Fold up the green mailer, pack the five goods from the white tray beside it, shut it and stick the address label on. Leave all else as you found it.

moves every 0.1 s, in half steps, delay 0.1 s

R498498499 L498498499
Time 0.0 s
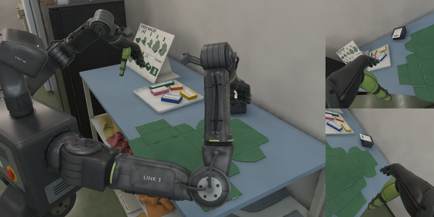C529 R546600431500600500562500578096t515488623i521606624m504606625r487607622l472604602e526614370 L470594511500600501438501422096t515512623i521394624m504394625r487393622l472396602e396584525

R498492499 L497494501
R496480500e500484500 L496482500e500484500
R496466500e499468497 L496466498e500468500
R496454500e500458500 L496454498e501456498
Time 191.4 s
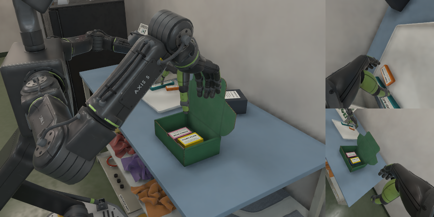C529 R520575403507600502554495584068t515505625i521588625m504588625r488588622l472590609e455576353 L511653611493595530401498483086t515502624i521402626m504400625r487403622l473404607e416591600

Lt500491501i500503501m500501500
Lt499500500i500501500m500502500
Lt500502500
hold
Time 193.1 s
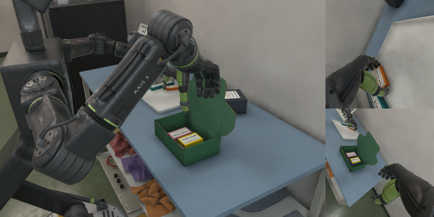C529 R520575403507600502554495584068t515505625i521588625m504588625r488588622l472590609e455576353 L511660611495595531401500483075t515498625i521407625m504409626r488409622l473409609e416594599

Lt500496500i500505500m500505500r500505500l499502500
Lt500501500i500505500m500500499r500505500l499499499
Li500505500r500505500l499497498
Li501505500r500505500l499497498
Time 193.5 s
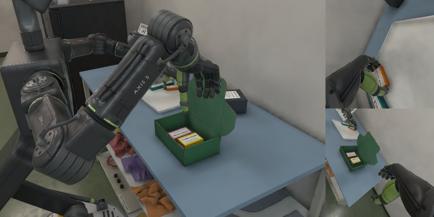C529 R520575403507600502554495584068t515505625i521588625m504588625r488588622l472590609e455576353 L511660611495595531401500483069t515496625i520411625m504412625r487416622l473418611e416594599

Li501506500r500505500l499496498
Lm500500501r500505500l499492498
L498498499i500501500r500501500
L498484499t500492500i500504500m500502500r500497500
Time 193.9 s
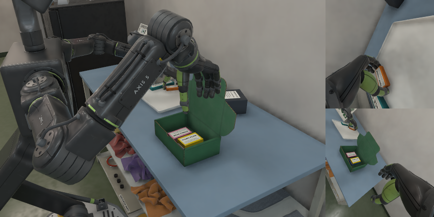C529 R520575403507600502554495584068t515505625i521588625m504588625r488588622l472590609e455576353 L511660611495595531401500483069t515497625i521414625m504412625r487422622l473414610e416594599

L497466501498500499500t501484500i500508500m500504500
L499444502t501478499i500511500m500506499
L500434500t501480499i500512500
L501452498t501480498i499514499m500507499r500501500l500501500
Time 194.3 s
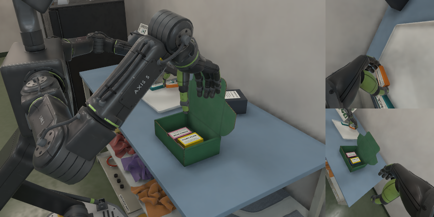C529 R520575403507600502554495584068t515505625i521588625m504588625r488588622l472590609e455576353 L511652611495595530401500483065t515493625i521414625m504413625r487418622l472410609e415591600

L497480501
hold
Lr500501500l500501500
L499496496
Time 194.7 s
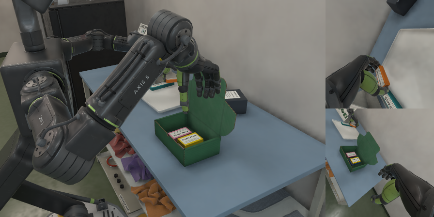C529 R520575403507600502554495584068t515505625i521588625m504588625r488588622l472590609e455576353 L511648611495595530401500483065t515494624i521414625m504413625r487419622l473411609e415590601

L493488462500510500500e497486503
L486478424500524500500l500502500e487486507
L481472406500530500500e483490507
L482472402500530500500e488492505
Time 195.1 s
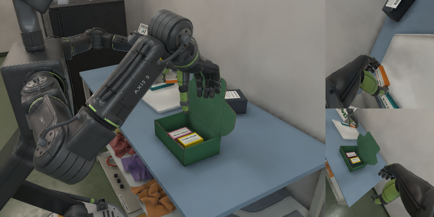C529 R520575403507600502554495584068t515505625i521588625m504588625r488588622l472590609e455576353 L510645600499595530400500495065t515494624i521414625m504413625r488420622l473413609e412588602

L482474402500528500500e495492503
L482474402500530500500t500480499l500501500e502490501
L482476402499530502500
L482474402497530501500
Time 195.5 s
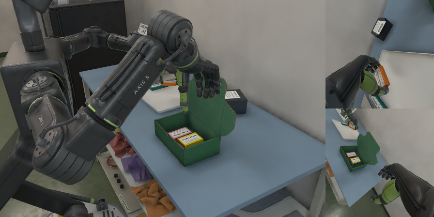C529 R520575403507600502554495584068t515505625i521588625m504588625r488588622l472590609e456577353 L506640579505595531401500517065t515494624i521414625m504413625r488420622l473415609e413586602

L482472404498530499500
L480474404498530499500
L482474404500530500500
L482474404500528500500l500501500e531484487
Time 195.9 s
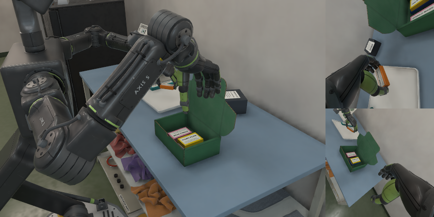C529 R520575403507600502554495584068t515505625i521588625m504588625r488588622l472590609e456576353 L504636560511595529407500536065t515494624i521414625m504413625r488420622l473415609e415585601

L482474404497528501500
L482474404497530501500
L486476403500530500500
L491480403500530500500
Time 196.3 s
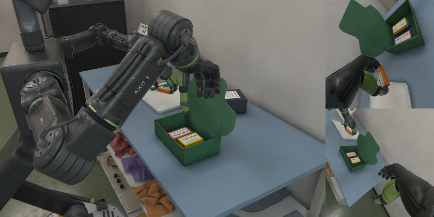C529 R520575403507600502554495584068t515505625i521588625m504588625r488588622l472590609e456576353 L501631539517595525417500555065t515494624i521414625m504413625r488420622l473416609e422583598

L503492404498530499500
L519504407498530499500
L532514412498528499500e562504450
L538520413498528499500
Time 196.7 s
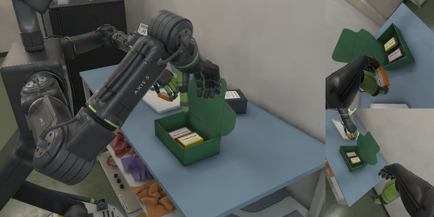C529 R520575403507600502554495584068t515505625i521588625m504588625r488588622l472590609e456576353 L503630516522595521433500574065t515494624i521414625m504413625r488420622l473416609e438583587

L541522414498528499500
L538524418498526499500
L532518432499520497500
L524514451501516498500
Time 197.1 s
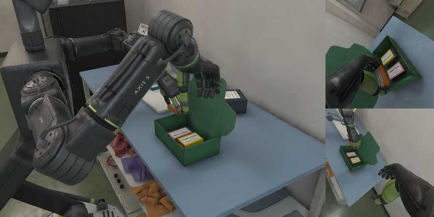C529 R520575403507600502554495584068t515505625i521588625m504588625r488588622l472590609e455576353 L513635497526595515449500586065t515494624i521414625m504413625r488420622l473416609e449586574

L512506474
hold
hold
L497498503498500499500
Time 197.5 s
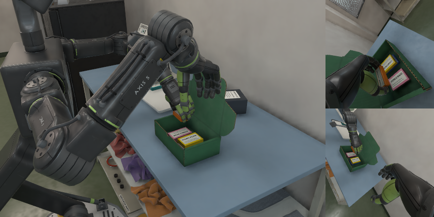C529 R520575403507600502554495584068t515505625i521588625m504588625r488588622l472590609e455576353 L515636492527595515453499588065t515494624i521414625m504413625r488420622l473416609e452587571

L497498501
L497502501
L497532501
L497566503501502498500t502479499l500501500e499530496
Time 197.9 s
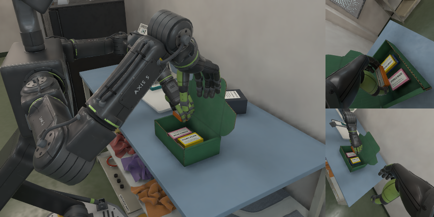C529 R520575403507600502554495584068t515505625i521588625m504588625r488588622l472590609e455576353 L515637492527595514453500588065t515494624i521414625m504413625r488420622l473416609e451587571

L497564503
L497542503
L497532501
L497530501
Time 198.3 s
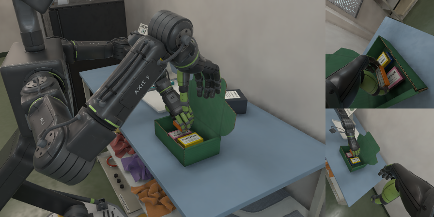C529 R520575403507600502554495584068t515505625i521588625m504588625r488588622l472590609e455576353 L515649493528595514454500589065t515494625i521414625m504413625r488420622l473417609e451593570

L497522501
L497516501t501484499i500511500m500505500l500501500
Lt500494500i500504500m500502500
Lt500501500i500499500m500499500r500499500l500499500
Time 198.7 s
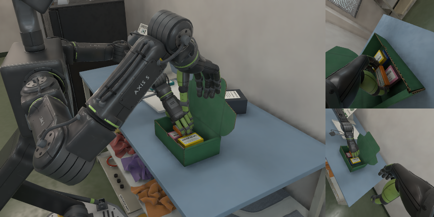C529 R520575403507600502554495584068t515505625i521588625m504588625r488588622l472590609e455576353 L515654493527595514454500589065t515494625i521414625m504413625r488420622l473417609e451596570

Lt500503500i500497500m500497500r500497500l500497500
L497498501t500504500i500495500m500495500r500494500l501496500
Lt500505500i500493500m500494500r500487500l500492499
Lt500503500i500495500l500493499
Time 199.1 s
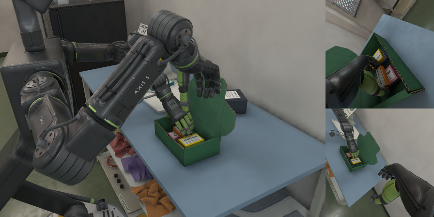C529 R520575403507600502554495584068t515505625i521588625m504588625r488588622l472590609e455576353 L515655493528595514454500589073t515498625i521410625m504410625r487416622l473414609e450597570

Li500498500
Ll499496499
hold
L498492499
L497458501
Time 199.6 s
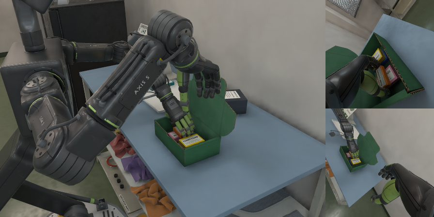C529 R520575403507600502554495584068t515505625i521588625m504588625r488588622l472590609e455576353 L515655493528595514454500589078t515500625i521406625m504406625r487406622l472406608e450597570

L496418505t500496500i500505500m500505500r500504500l500505502
L489408528t500489500i500512500m500512500r500512500l500512502
L479424554t500489500i500512500m500512500l500512501
L469452578499498502500t500489500i500506500m500510500r500510500l500504500e456470560
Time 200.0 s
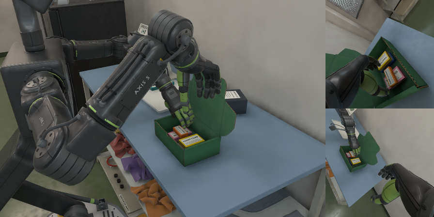C529 R520575403507600502554495584068t515505625i521588625m504588625r488588622l472590609e455576353 L514640496528595514454500589064t515493625i521414625m504414625r487414622l473415610e448588576

L464476594t500497500i500505500l500501499e441480569
L463488599t500497500e433492567
L463490599t500501500i500501500e428494563
L463492599500498500500t500493499i500503500m500503500e423490560
